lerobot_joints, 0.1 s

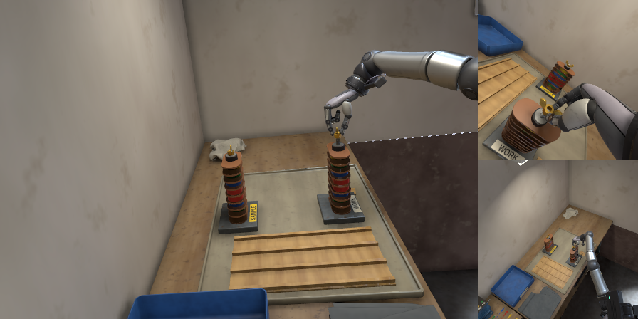R joints 139 51 -88 42 82 -79 -60, 303 -698 248, 19 19 -96, 85 -53 6, 3, tips 13 28 104, 13 51 106, 6 37 56, -8 35 49. Torso joints 737. Base. Camera 972 131 622, -38 -84 -38, -89 45 -11
{"j1.pos": 139.2, "j2.pos": 51.4, "j3.pos": -88.5, "j4.pos": 41.8, "j5.pos": 82.2, "j6.pos": -79.1, "j7.pos": -60.2, "grip.pos": 4, "thumb_x.pos": 13.2, "thumb_y.pos": 28.4, "thumb_z.pos": 104.2, "index_x.pos": 13.3, "index_y.pos": 50.9, "index_z.pos": 105.5, "middle_x.pos": 5.7, "middle_y.pos": 37.5, "middle_z.pos": 55.5, "ring_x.pos": -8.2, "ring_y.pos": 34.8, "ring_z.pos": 49.4, "t1.pos": 736.6, "forward.pos": 0.0, "left.pos": 0.0, "turn_left.pos": 0.0}

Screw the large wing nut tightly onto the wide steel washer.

{"j1.pos": 138.7, "j2.pos": 51.4, "j3.pos": -87.6, "j4.pos": 43.1, "j5.pos": 82.4, "j6.pos": -78.4, "j7.pos": -61.2, "grip.pos": 0, "thumb_x.pos": 13.8, "thumb_y.pos": 32.8, "thumb_z.pos": 103.1, "index_x.pos": 13.9, "index_y.pos": 46.3, "index_z.pos": 104.3, "middle_x.pos": 5.6, "middle_y.pos": 37.6, "middle_z.pos": 54.9, "ring_x.pos": -8.2, "ring_y.pos": 34.8, "ring_z.pos": 49.5, "t1.pos": 736.6, "forward.pos": 0.0, "left.pos": -0.1, "turn_left.pos": 0.0}
